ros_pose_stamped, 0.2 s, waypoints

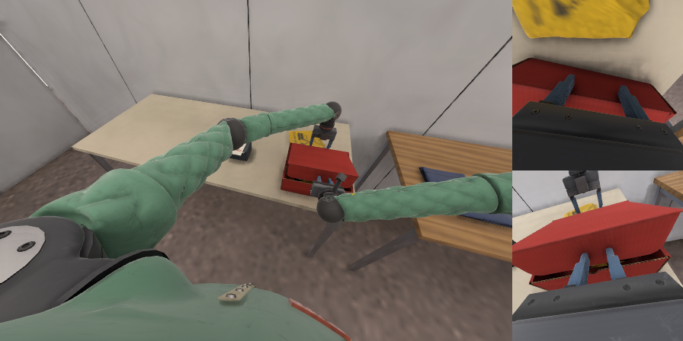R 647 -122 140, 91 3 -42, 3 -100 0, 32. L 923 -99 82, -10 0 -100, 3 -100 0, 80. Base. Head 17 49. Camera 141 20 716, 62 20 -76, 29 -96 -1
right_pose: {position: {x: 0.6472, y: -0.1222, z: 0.1401}, orientation: {x: -0.842, y: -0.010, z: -0.539, w: 0.009}}
right_gripper: {position: 0.0317}
left_pose: {position: {x: 0.9229, y: -0.0987, z: 0.0824}, orientation: {x: 0.999, y: 0.016, z: -0.050, w: 0.000}}
left_gripper: {position: 0.0804}
base: {forward: 0.0000, left: 0.0000, turn_left: 0.000}
head: {pan: 0.299, tilt: 0.849}

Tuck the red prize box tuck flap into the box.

right_pose: {position: {x: 0.6510, y: -0.1224, z: 0.1367}, orientation: {x: -0.845, y: -0.013, z: -0.535, w: 0.008}}
left_pose: {position: {x: 0.9215, y: -0.0995, z: 0.0818}, orientation: {x: 0.999, y: 0.014, z: -0.052, w: 0.000}}
base: {forward: 0.0001, left: 0.0000, turn_left: 0.000}
head: {pan: 0.297, tilt: 0.849}
